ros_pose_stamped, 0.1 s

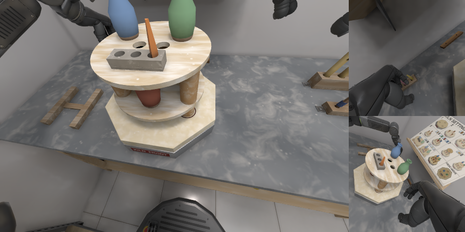R 448 -100 303, 0 1 -100, 77 64 1, 46, tips 15 17 125, 24 77 125, 7 78 125, -10 40 66, -22 39 60. L 678 345 126, -2 -6 -100, -100 6 1, 17, tips 15 -25 125, 15 -69 126, 6 -44 74, -9 -40 66, -22 -39 60. Base. Camera 250 18 361, 54 15 -83, 18 -98 -7
right_pose: {position: {x: 0.4483, y: -0.1004, z: 0.3031}, orientation: {x: -0.422, y: -0.907, z: -0.003, w: 0.000}}
right_gripper: {position: 0.0456}
right_thumb: {thumb_x: 0.0152, thumb_y: 0.0165, thumb_z: 0.1248}
right_index: {index_x: 0.0243, index_y: 0.0767, index_z: 0.1254}
right_middle: {middle_x: 0.0067, middle_y: 0.0775, middle_z: 0.1250}
right_ring: {ring_x: -0.0099, ring_y: 0.0402, ring_z: 0.0659}
right_little: {little_x: -0.0216, little_y: 0.0392, little_z: 0.0596}
left_pose: {position: {x: 0.6781, y: 0.3454, z: 0.1263}, orientation: {x: 0.686, y: -0.727, z: 0.017, w: 0.027}}
left_gripper: {position: 0.0166}
left_thumb: {thumb_x: 0.0148, thumb_y: -0.0246, thumb_z: 0.1246}
left_index: {index_x: 0.0149, index_y: -0.0685, index_z: 0.1258}
left_middle: {middle_x: 0.0058, middle_y: -0.0437, middle_z: 0.0741}
left_ring: {ring_x: -0.0095, ring_y: -0.0399, ring_z: 0.0662}
left_little: {little_x: -0.0216, little_y: -0.0393, little_z: 0.0598}
base: {forward: 0.0000, left: 0.0000, turn_left: 0.000}

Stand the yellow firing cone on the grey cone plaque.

right_pose: {position: {x: 0.4479, y: -0.1003, z: 0.3033}, orientation: {x: -0.422, y: -0.907, z: -0.003, w: 0.000}}
right_gripper: {position: 0.0459}
right_thumb: {thumb_x: 0.0151, thumb_y: 0.0168, thumb_z: 0.1248}
right_middle: {middle_x: 0.0067, middle_y: 0.0776, middle_z: 0.1250}
right_ring: {ring_x: -0.0099, ring_y: 0.0402, ring_z: 0.0661}
right_little: {little_x: -0.0215, little_y: 0.0393, little_z: 0.0590}
left_pose: {position: {x: 0.7290, y: 0.3487, z: 0.1058}, orientation: {x: 0.691, y: -0.722, z: 0.021, w: 0.022}}
left_gripper: {position: 0.0169}
left_thumb: {thumb_x: 0.0149, thumb_y: -0.0239, thumb_z: 0.1246}
left_index: {index_x: 0.0147, index_y: -0.0684, index_z: 0.1258}
left_middle: {middle_x: 0.0057, middle_y: -0.0438, middle_z: 0.0743}
left_ring: {ring_x: -0.0095, ring_y: -0.0400, ring_z: 0.0658}
left_little: {little_x: -0.0213, little_y: -0.0391, little_z: 0.0591}
base: {forward: 0.0000, left: 0.0002, turn_left: 0.000}
